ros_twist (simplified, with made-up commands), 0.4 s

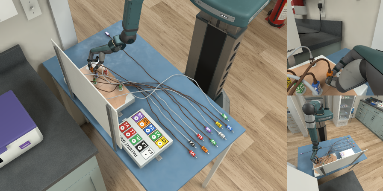R 611 -289 59, 68 15 -71, 33 -94 12, 0, tips 18 37 123, 16 58 125, 6 45 63. Base. Camera 1148 493 1199, -42 -36 -83, -66 76 1

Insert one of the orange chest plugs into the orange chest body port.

twist: {linear: {x: 0.001, y: 0.000, z: -0.015}, angular: {x: 0.00, y: 0.00, z: 0.00}}
gripper: {position: 0.000}
thumb: {thumb_x: 0.000, thumb_y: 0.004, thumb_z: -0.004}
index: {index_x: 0.001, index_y: -0.004, index_z: -0.004}
middle: {middle_x: 0.000, middle_y: 0.000, middle_z: 0.000}
cmd_vel: {linear: {x: 0.000, y: 0.000}, angular: {z: 0.000}}
